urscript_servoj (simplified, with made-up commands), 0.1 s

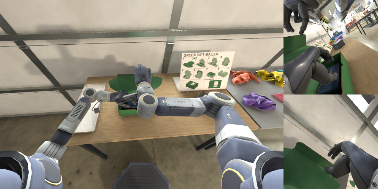R joints 17 71 -88 113 -14 -89 79, 537 17 1067, 76 5 -64, 64 9 77, 30, tips 15 26 124, 23 72 125, 5 70 125, -10 41 59, -22 40 53. L joints 53 42 -70 81 109 -70 -73, 477 70 885, 3 -59 -80, -15 79 -59, 37, tips 15 -21 125, 24 -73 125, 7 -73 125, -10 -41 65, -21 -39 59. Torso joints 542. Base. Head 0 49. Camera 112 1 1400, 66 0 -75, 0 -100 0
right: servoj([0.2961, 1.2365, -1.5408, 1.9656, -0.2479, -1.5565, 1.3836])
right: rq_move(175)
right: set_thumb([0.015, 0.026, 0.124])
right: set_index([0.023, 0.072, 0.125])
right: set_middle([0.005, 0.070, 0.125])
right: set_ring([-0.010, 0.041, 0.059])
right: set_little([-0.022, 0.040, 0.053])
left: servoj([0.9218, 0.7398, -1.2192, 1.4133, 1.9042, -1.2223, -1.2721])
left: rq_move(157)
left: set_thumb([0.015, -0.021, 0.125])
left: set_index([0.024, -0.073, 0.125])
left: set_middle([0.007, -0.073, 0.125])
left: set_ring([-0.010, -0.041, 0.065])
left: set_little([-0.021, -0.039, 0.059])
set_torso([0.542])
set_base([0.000, 0.000, 0.0000])
set_head([0.0007, 0.8516])

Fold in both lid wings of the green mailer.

right: servoj([0.3671, 1.2527, -1.4024, 2.0453, -0.0239, -1.5388, 1.3056])
right: rq_move(159)
right: set_thumb([0.016, 0.022, 0.124])
right: set_index([0.024, 0.073, 0.125])
right: set_middle([0.006, 0.073, 0.125])
right: set_ring([-0.010, 0.041, 0.064])
right: set_little([-0.021, 0.039, 0.056])
left: servoj([1.0102, 0.7558, -1.2123, 1.4605, 1.9087, -1.2275, -1.1389])
left: rq_move(156)
left: set_thumb([0.015, -0.022, 0.124])
left: set_ring([-0.010, -0.041, 0.066])
set_base([0.000, 0.000, -0.0002])
set_head([0.0020, 0.8514])
